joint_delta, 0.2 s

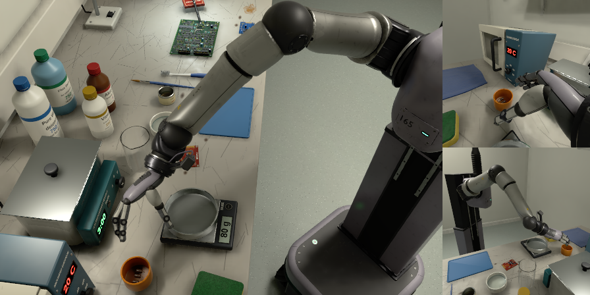R joints 120 9 -13 79 -69 38 104, 667 -197 956, 28 64 -72, 95 -31 9, 80, tips 13 -7 104, 18 86 105, 3 86 105, -10 86 102. Torso joints 777. Camera 784 201 1671, -39 -51 -77, -79 61 0

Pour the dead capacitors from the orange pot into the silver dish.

R427514530393486476615499t499500500i500500500m500499500r500500500
